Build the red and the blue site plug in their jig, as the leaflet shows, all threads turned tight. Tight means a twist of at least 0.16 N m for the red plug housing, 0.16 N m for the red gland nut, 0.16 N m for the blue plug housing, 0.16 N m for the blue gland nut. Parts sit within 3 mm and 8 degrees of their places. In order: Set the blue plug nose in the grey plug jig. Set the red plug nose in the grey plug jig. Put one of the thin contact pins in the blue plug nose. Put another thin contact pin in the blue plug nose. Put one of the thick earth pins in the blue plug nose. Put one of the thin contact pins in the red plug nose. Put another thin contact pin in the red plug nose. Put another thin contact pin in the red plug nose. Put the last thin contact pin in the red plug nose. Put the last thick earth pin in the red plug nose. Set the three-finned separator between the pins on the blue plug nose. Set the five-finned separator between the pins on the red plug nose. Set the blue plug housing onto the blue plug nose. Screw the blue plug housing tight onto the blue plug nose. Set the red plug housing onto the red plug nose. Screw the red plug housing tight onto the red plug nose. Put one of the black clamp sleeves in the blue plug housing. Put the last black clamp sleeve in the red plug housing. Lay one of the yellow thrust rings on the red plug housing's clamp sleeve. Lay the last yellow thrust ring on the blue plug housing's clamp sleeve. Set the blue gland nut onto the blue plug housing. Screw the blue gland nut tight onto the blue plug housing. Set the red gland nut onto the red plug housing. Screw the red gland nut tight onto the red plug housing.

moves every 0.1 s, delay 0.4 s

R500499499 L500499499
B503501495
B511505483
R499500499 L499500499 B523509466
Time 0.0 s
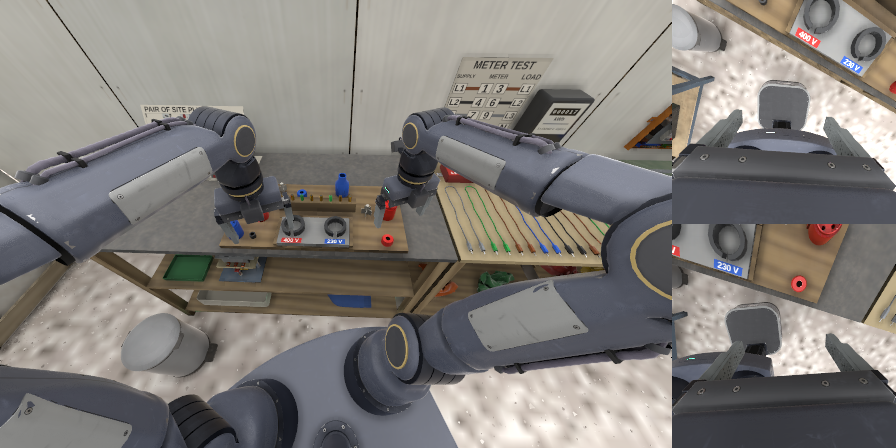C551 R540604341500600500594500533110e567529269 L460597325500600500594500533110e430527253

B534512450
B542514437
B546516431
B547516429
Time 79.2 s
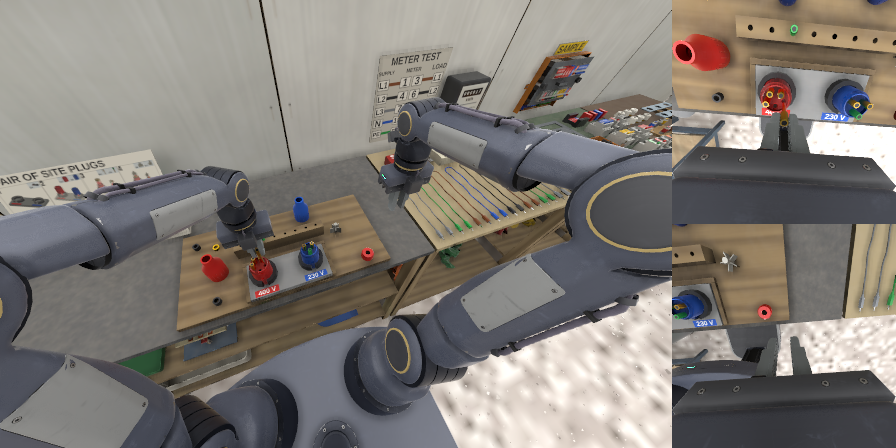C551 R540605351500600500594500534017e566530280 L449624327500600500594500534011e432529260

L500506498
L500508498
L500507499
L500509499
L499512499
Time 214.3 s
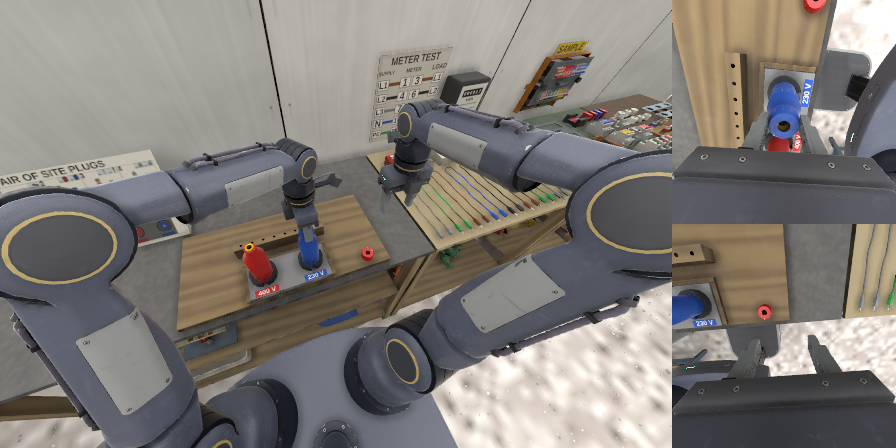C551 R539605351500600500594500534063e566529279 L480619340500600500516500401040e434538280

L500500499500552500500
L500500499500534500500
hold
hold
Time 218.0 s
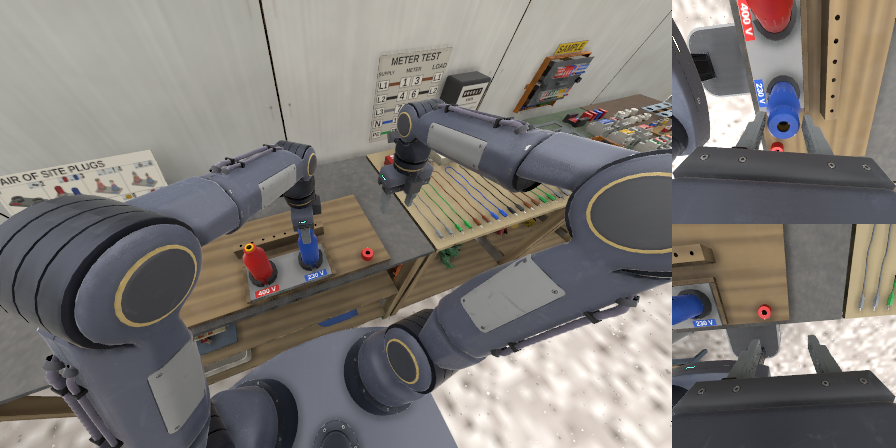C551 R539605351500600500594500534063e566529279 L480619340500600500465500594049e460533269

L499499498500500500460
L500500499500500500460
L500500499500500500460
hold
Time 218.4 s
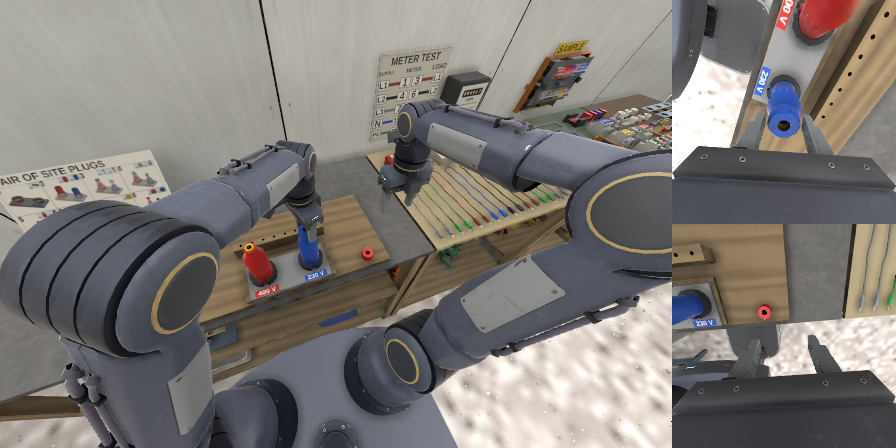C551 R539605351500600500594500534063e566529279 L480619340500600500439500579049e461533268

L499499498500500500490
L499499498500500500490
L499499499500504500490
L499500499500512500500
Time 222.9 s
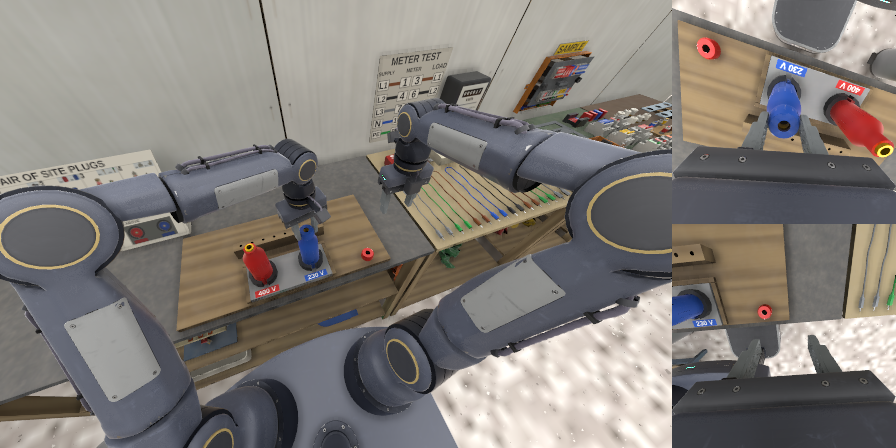C551 R539605351500600500594500534063e566529279 L480619340499600500415500447048e427543285

L499499498500450500500
L500499498500445500500
L500499499500444500500
L499499499500443500500
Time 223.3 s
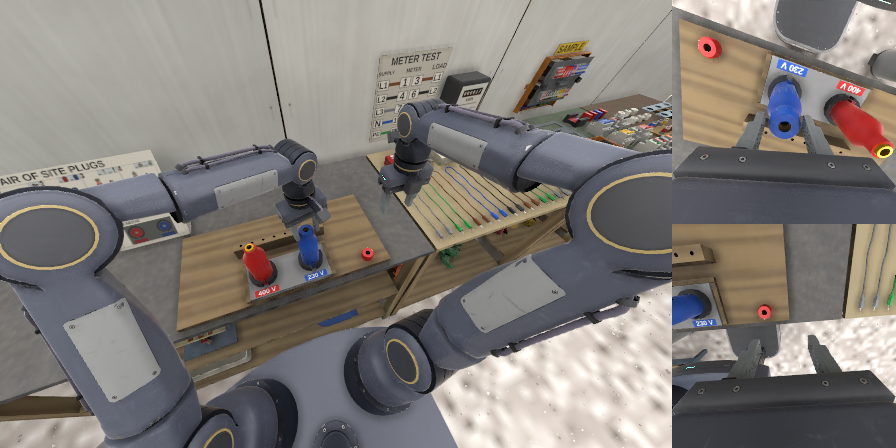C551 R539605351500600500594500534063e566529279 L480619340500600500422500437049e428542284

L499499499500443500500
L500499498500443500500
L500499499500444500500
L500499499500444500500
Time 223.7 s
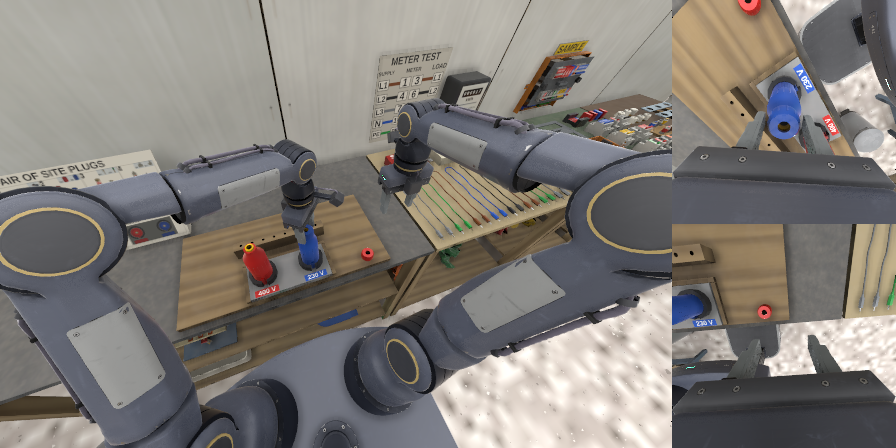C551 R539605351500600500594500534063e566529279 L480619340500600500488500401049e433539281

L499499499500444500500
L499499499501444500500
L499499499501443500500
L500500498500445499500
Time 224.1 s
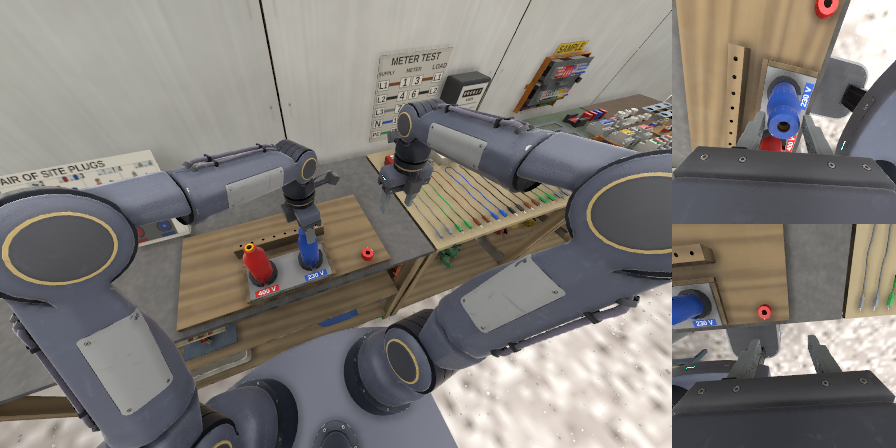C551 R539605351500600500594500534063e566529279 L480619340500600500564500423049e438536278

L500500498500443499500
L499500499500444500500e518497493
L499499499500444500500
L500499499500445500500
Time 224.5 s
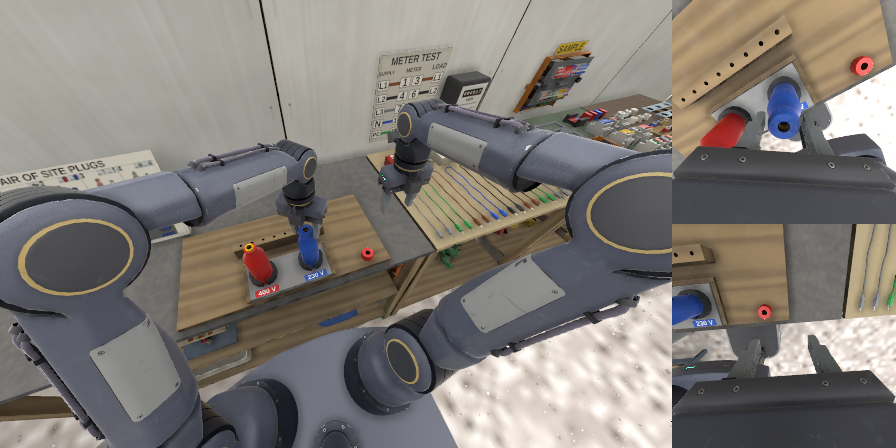C551 R539605351500600500594500534063e566529279 L480619340500600500600500492049e443534275

L500499498500443500500
L500499498500443500500
L499499498500444500500
L499500499501444499500
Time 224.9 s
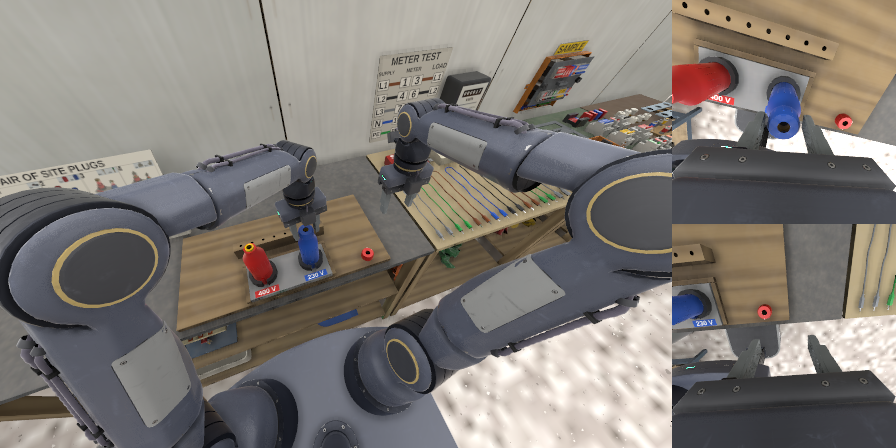C551 R539605351500600500594500534063e566529279 L480619340500600500576500566049e450533273

L499500499501445500500
L500499499500444500500
L500499499500455500500
L499500499500477500500
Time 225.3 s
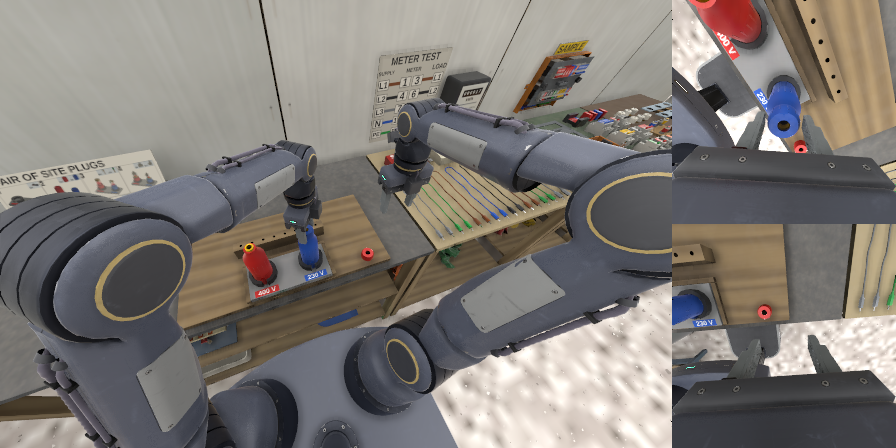C551 R539605351500600500594500534063e566529279 L480619340500600500505500600049e457533270

hold
L499499498
L500499498501500500460
L500499498500500500460
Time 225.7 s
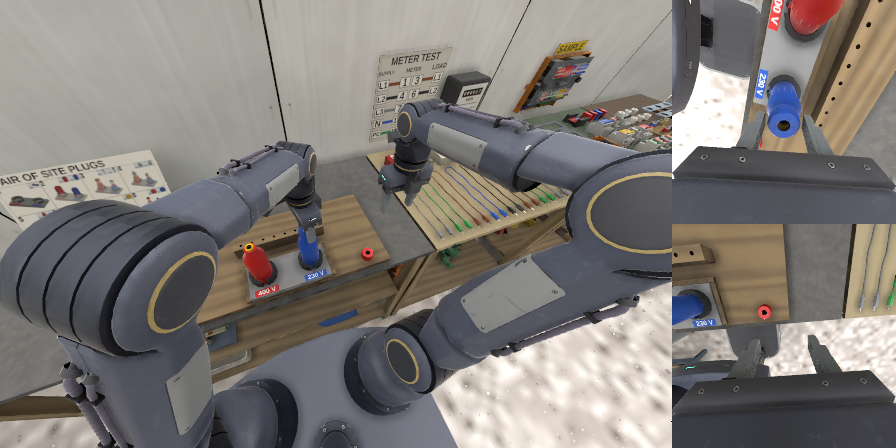C551 R539605351500600500594500534063e566529279 L480619340500600500440500580049e462533269

L499499499500500500460
hold
hold
L500499499500501500460
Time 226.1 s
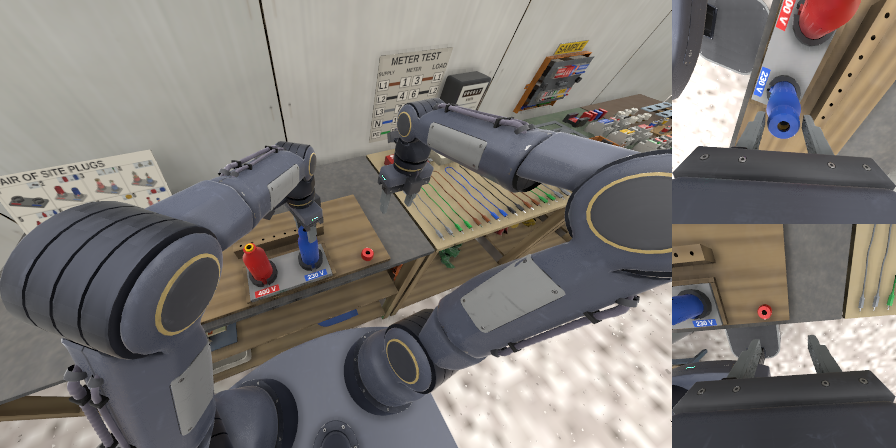C551 R539605351500600500594500534063e566529279 L480619340500600500439500579049e462533268

hold
hold
L499500498501504500500
L499501498501511499500
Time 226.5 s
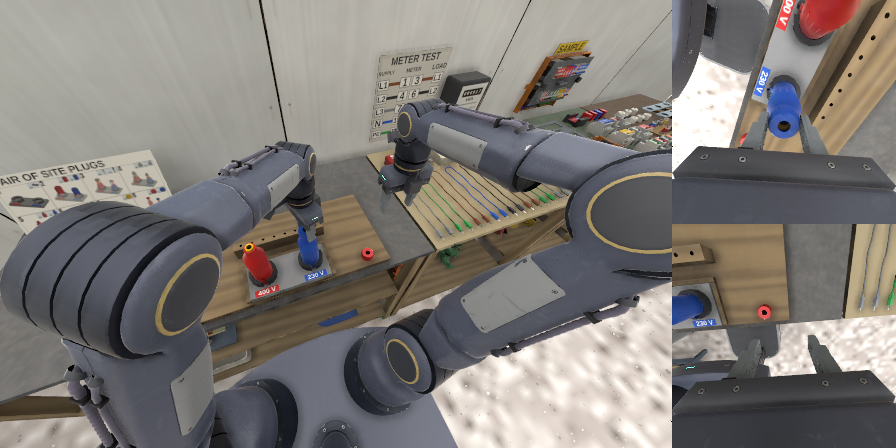C551 R539605351500600500594500534063e566529279 L480619340500600500439500579040e462533269

L499501499500525499500
L499501499500540500500
L499501499500551500500
L499501499500555500500
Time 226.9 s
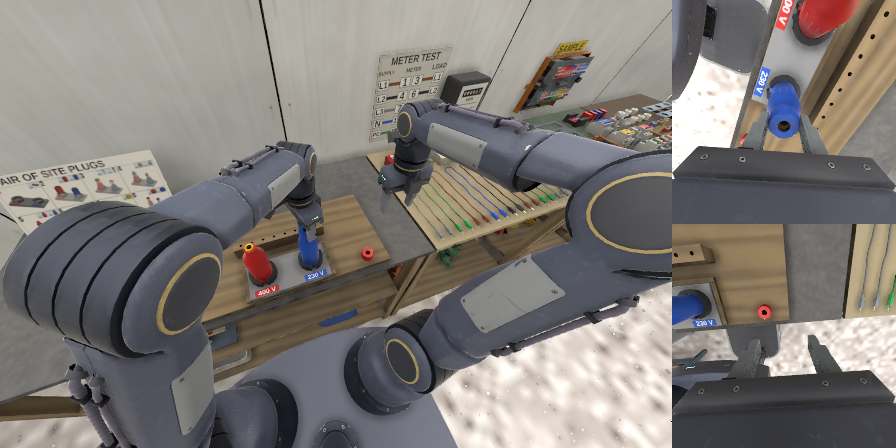C551 R539605351500600500594500534063e566529279 L480619340500600500442499582040e461533268

L499501499500555500500
L499501499500554500500
L499501499500555500500
L499501499500555500500
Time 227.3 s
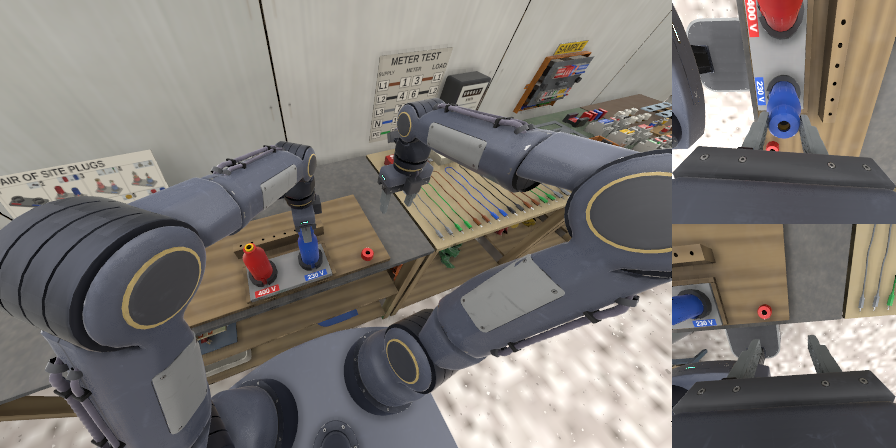C551 R539605351500600500594500534063e566529280 L480619340500600500497500600040e455533271

L499501499500556500500
L499500499501556500500
L499500499501555500500
L500500499501555500500
